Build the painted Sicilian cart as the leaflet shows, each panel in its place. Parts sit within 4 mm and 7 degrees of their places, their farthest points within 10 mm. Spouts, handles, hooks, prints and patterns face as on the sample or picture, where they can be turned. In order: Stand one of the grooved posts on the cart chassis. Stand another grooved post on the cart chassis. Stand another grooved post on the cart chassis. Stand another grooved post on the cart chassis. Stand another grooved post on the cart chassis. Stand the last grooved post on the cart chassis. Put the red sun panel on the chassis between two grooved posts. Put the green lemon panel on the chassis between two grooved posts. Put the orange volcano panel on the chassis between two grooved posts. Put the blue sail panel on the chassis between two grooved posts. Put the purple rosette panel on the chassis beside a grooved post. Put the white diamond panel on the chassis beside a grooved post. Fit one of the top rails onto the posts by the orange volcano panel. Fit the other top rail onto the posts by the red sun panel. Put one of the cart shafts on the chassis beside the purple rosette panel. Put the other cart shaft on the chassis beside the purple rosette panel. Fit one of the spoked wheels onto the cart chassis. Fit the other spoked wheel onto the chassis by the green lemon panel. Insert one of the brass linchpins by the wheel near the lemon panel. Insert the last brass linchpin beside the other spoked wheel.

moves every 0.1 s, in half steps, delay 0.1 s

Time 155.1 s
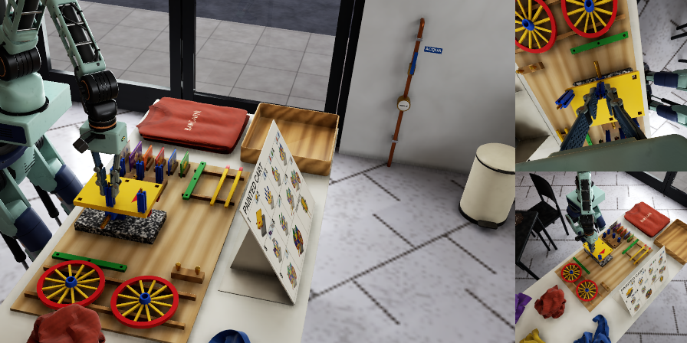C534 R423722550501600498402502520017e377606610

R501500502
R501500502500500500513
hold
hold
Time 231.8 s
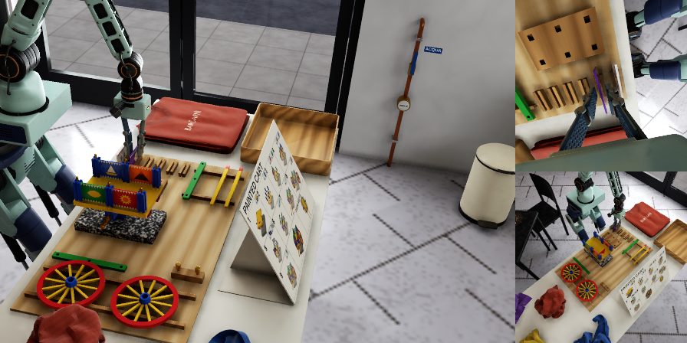C534 R423750638500600500402500520020e382602637

hold
hold
hold
hold
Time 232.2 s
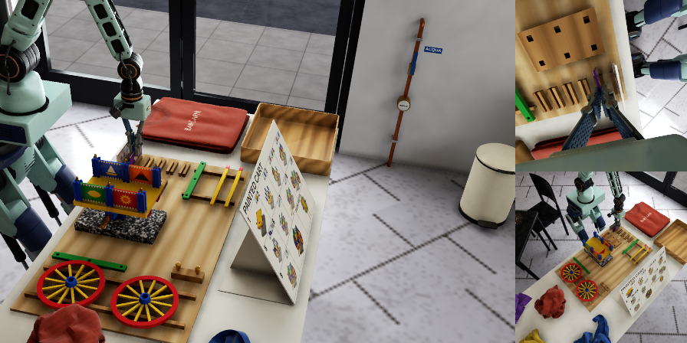C534 R423750638500600500402500520003e383602637

R500494500
R502484499
R502462499
R501442496
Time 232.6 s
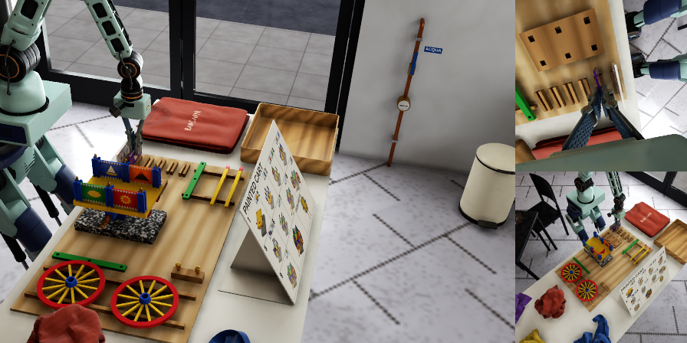C534 R423748638500600500402500520003e381601637

R505426483
R510416467
R516418444
R522424424500500500500
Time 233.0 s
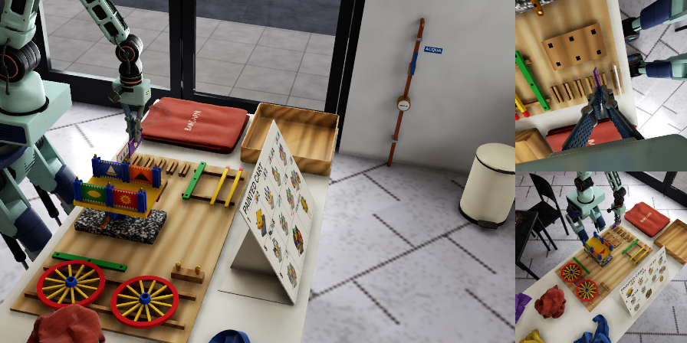C534 R424733635501600500402501520003e368596637

R527428414
R530430409
R527432408
R527436408
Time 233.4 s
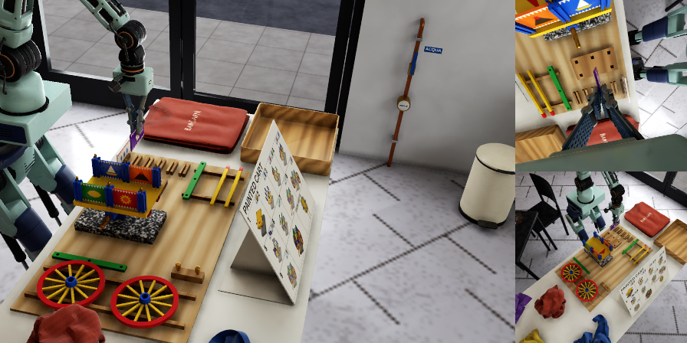C534 R429717617501600500402501520003e361594635

R529446405
R531454400
R532472396
R534482391
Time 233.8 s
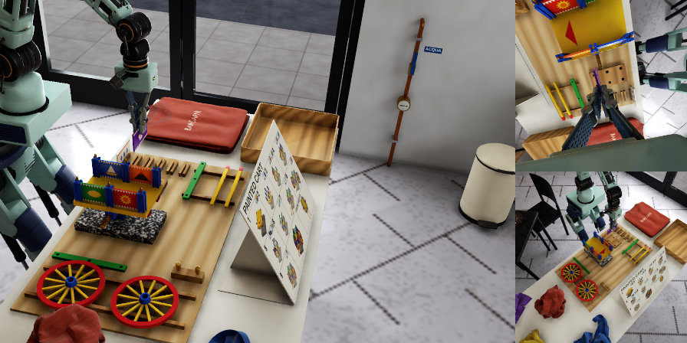C534 R436703594501600500402501520003e367596628

R533490389
R534494391
R530504403
R523512420e534532450
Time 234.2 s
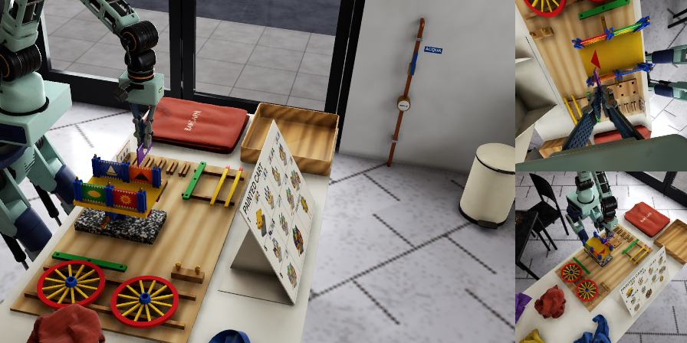C534 R442701573500600500402500520003e375601620

R518518447497498499500
R509522471
R505520490
R501512497
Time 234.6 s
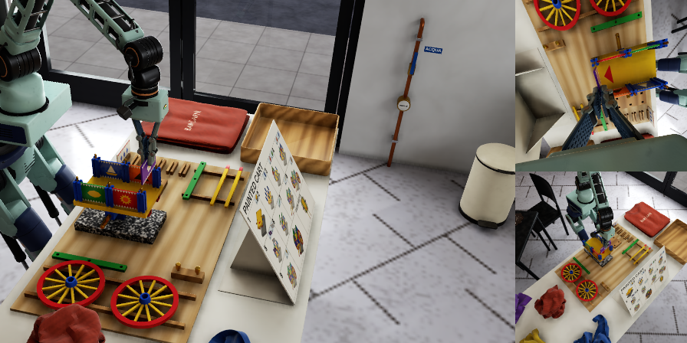C534 R446705560500600500402500519003e382607612

hold
hold
hold
R500500500
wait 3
R500502500
R500504500
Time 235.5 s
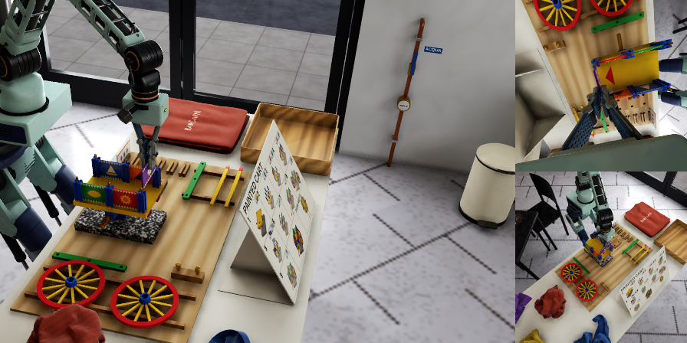C534 R446706560501600499402501519003e382607612

R500506500
R500510500
R500510500
R500508500
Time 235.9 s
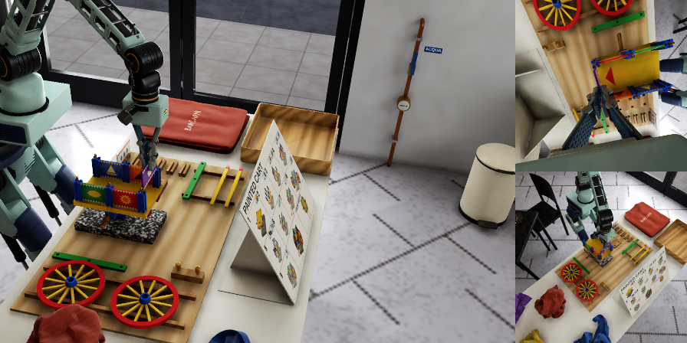C534 R446707560501600499402501519003e382607611

R500504500
hold
hold
R500512500
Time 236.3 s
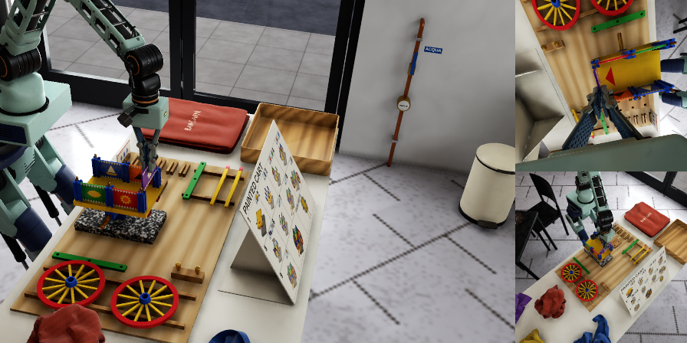C534 R446709560500600499402501519003e382608611

R500524500
R500538500
R500544500
R500548500
